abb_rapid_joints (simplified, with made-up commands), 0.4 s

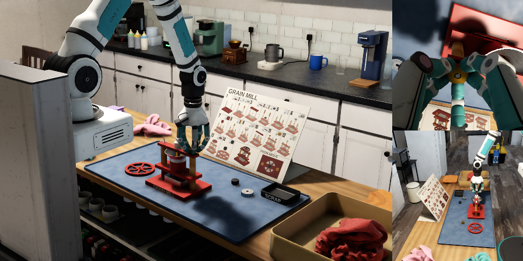R joints 4 35 119 0 27 -51, 508 -27 178, 0 0 -100, 68 73 0, 20, tips 0 -18 146, 17 -5 146, 12 14 147, -11 15 146, -17 -6 147. Torso joints 880. Base. Camera -710 -1021 804, 73 59 -34, 63 -78 0
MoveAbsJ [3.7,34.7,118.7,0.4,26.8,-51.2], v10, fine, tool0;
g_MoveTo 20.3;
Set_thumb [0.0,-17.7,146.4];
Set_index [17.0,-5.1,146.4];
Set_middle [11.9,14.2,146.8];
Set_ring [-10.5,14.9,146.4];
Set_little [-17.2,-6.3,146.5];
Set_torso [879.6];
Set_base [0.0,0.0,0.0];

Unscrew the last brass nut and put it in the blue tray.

MoveAbsJ [3.5,34.7,118.6,0.0,26.7,-99.0], v10, fine, tool0;
g_MoveTo 5.9;
Set_thumb [0.0,0.1,136.1];
Set_index [-7.9,0.0,130.4];
Set_middle [-6.0,-5.8,129.8];
Set_ring [4.9,-6.3,129.5];
Set_little [4.9,6.7,131.5];
